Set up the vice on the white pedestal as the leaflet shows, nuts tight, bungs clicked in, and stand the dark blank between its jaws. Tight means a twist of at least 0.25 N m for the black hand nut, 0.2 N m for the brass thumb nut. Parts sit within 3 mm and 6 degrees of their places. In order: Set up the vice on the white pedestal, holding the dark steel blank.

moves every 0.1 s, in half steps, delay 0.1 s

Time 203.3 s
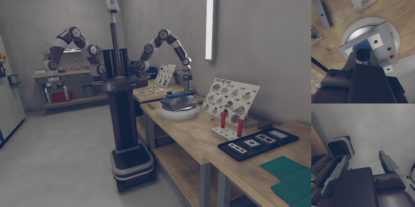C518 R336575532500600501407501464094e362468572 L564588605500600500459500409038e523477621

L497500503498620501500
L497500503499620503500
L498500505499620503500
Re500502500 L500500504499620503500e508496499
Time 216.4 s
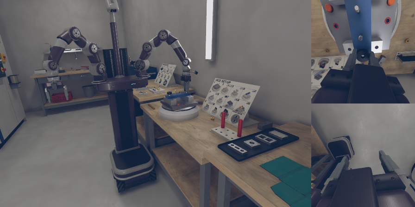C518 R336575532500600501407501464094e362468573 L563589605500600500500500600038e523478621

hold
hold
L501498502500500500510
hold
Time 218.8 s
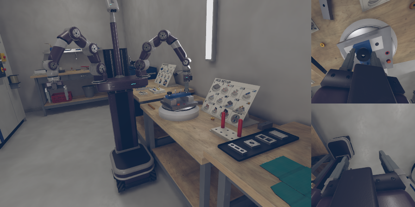C518 R336575532500600501407501464094e362468573 L563589605500600500498500400048e522478621

L498498501500380500500
L501498502500380500500
L501500502500380500500
L500500500500380500500
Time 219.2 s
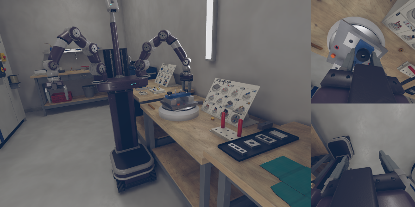C518 R336575532500600501407501464094e362468573 L564589605500600500577500437048e522478621

L498498501502380499500
L499498503502380499500
L499498503500380500500
L500498500500380500500
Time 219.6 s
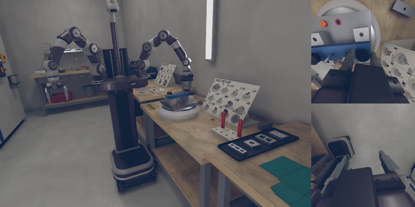C518 R336575532500600501407501464094e362468573 L563589605500600500598500521048e522478621

L500498500502380499460
L499498503502412499460
L499498503499460498460
L499498503499490498490
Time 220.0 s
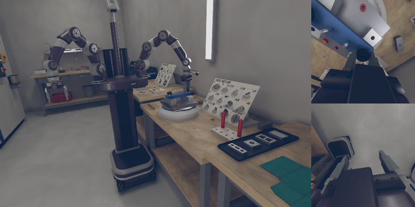C518 R336575532500600501407501464094e362468573 L563589605500600500559500581038e522478621

L499498503500500500490
L499498503500532500490
L499498503500580500500
L499498503500612500500
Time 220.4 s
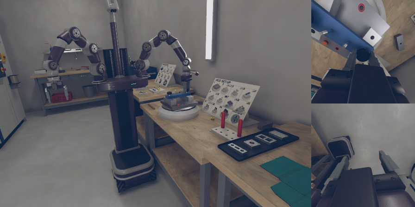C518 R336575532500600501407501464094e362468573 L563589605500600500571500571038e522478621

L499498503500620500500
L499498503498620501500
L499498503498620501500
L499498503498620501500
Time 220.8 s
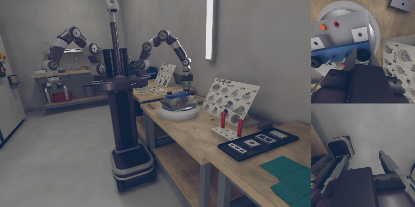C518 R336575532500600501407501464094e362468573 L563589605500600500599500489038e522478621

L499498503498620501500
L499498503498622501500
L499498503498620501500
L499498503498620501500
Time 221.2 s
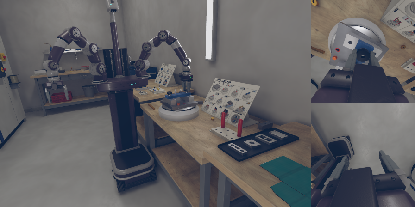C518 R336575532500600501407501464094e362468573 L564589605500600500554500416038e522478621

L499498503498620501500
L499498503498620501500
L499498503498622501500
L499498503498622501500
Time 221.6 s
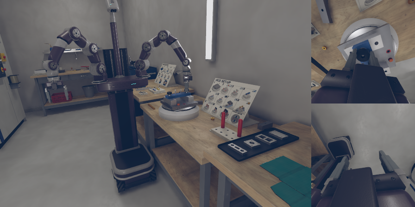C518 R336575532500600501407501464094e362468573 L564589605500600500468500405038e522478621

L499498503498622501500
L499498503498620501500
L499498503499620503500
L499498503499590503500
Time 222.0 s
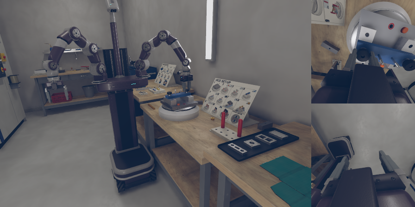C518 R336575532500600501407501464094e362468573 L564589605501600500406501466038e522478621

L499498503499542503500
hold
hold
L500498504501504502500
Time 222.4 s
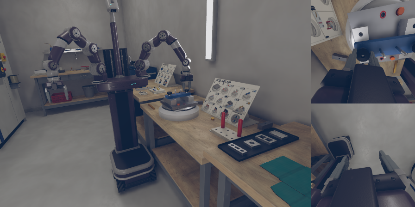C518 R336575532500600501407501464094e362468573 L563589605501600500400501496038e522478621

L500498504501528502500
L500498504501554502500
L500498504499566503500
L500498504501568502500
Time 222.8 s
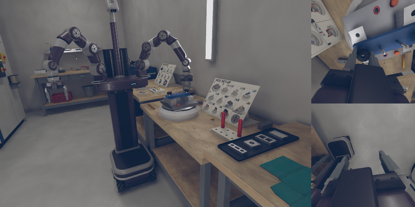C518 R336575532500600501407501464094e362468573 L563589605501600500402501522038e522478621

L500498504501566502500
L500498504500564500500
L500498504500566500500
L500498504500566500500
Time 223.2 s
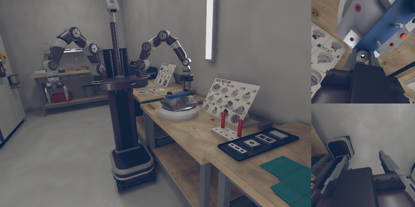C518 R336575532500600501407501464094e362468573 L563589605500600500424500565038e522478621

L500498504500564500500
L499498503500560500500
L499498503500540500500
hold
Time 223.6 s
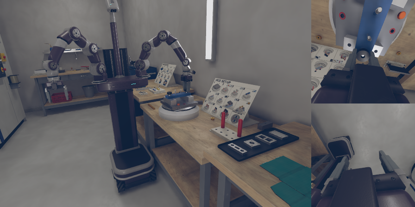C518 R336575532500600501407501464094e362468573 L563589605500600500459500591038e522479621

hold
hold
L500498504500518500500
L500498504500530500500
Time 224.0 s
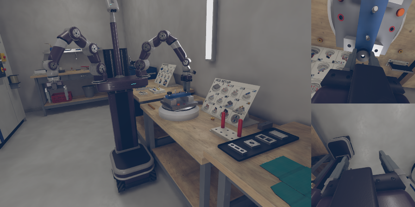C518 R336575532500600501407501464094e362468573 L563589605500600500462500593038e522479621

L500498504500524500500
hold
L499498503
hold
L499498503500504500510
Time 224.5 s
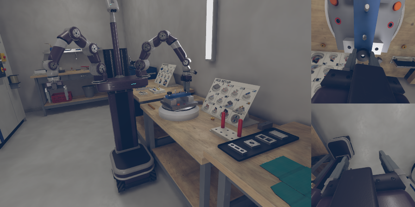C518 R336575532500600501407501464094e362468573 L563589605500600500474500597038e522479621

hold
hold
hold
hold
hold
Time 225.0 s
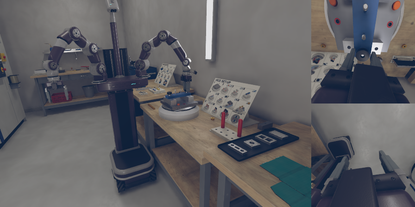C518 R336575532500600501407501464094e362468573 L563589605500600500475500597048e522479621

L499474503
L502450504500498500500
L506444510500486500500
L512452519500472500500
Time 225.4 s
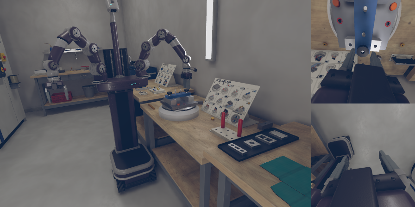C518 R336575532500600501407501464094e362468573 L564582605500600500474500596048e520476622

L520470528501450502500
L526490537501432502500
L530510542500424500500
L528524542500424500500
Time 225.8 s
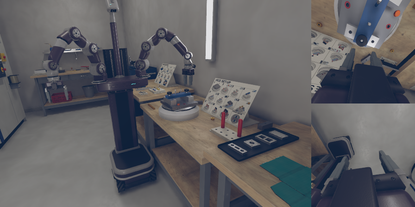C518 R336575532500600501407501464094e362468573 L568578612500600500438500578048e519474626

L528536542502424499500
L528546542502424499500
L530550542500424500500
L530552542500424500500
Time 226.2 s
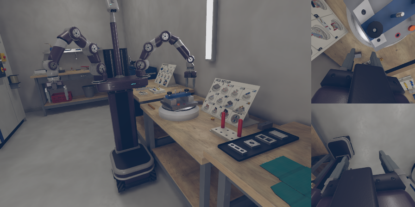C518 R336575532501600501407501464094e362468573 L575586621499600500405500532048e526479630

L531552544502422499500
Re500502500 L531552544502422499500e541538520
L531550544502424499500
L530550542501424497500
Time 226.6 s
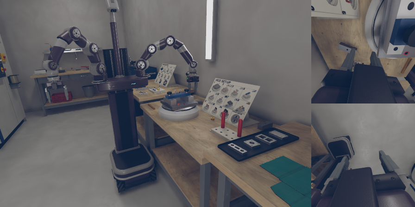C518 R336575532500600501407501464094e362468573 L582598630499600499403499474048e535488634

L528550541501424497500
L528548541502424499500
L530550542502424499500
L530550542501424497500
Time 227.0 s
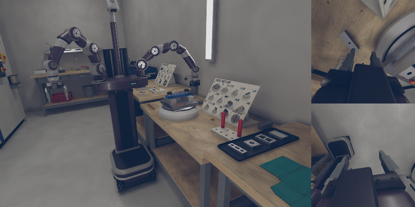C518 R336575533500600501407501464094e362468573 L588609639499600500433499426048e542498639

L530550542499424498500
L528548541500428500500
L522538532502442499500
L515526522501458497500
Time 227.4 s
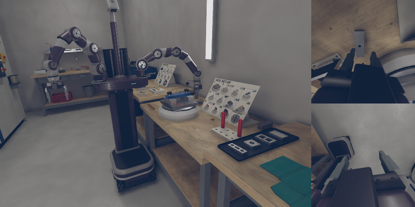C518 R336575533500600501407501464094e362468573 L595619647499600499481499402048e547511644

L507512512501478497500
hold
hold
hold
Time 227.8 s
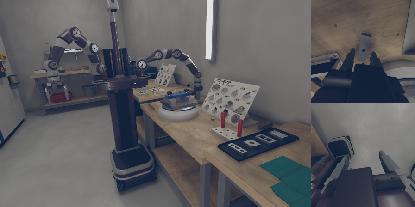C518 R336575533500600501407501464094e362468573 L596622649500600500496500400048e548515646

hold
hold
L499514498
L501530497
L499538498
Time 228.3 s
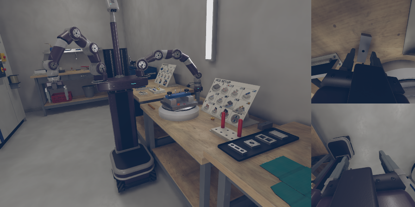C518 R336575533500600501407501464094e362468573 L596624649500600500495500400048e548516646

L500534500
L500522500
L498510501
L498502501
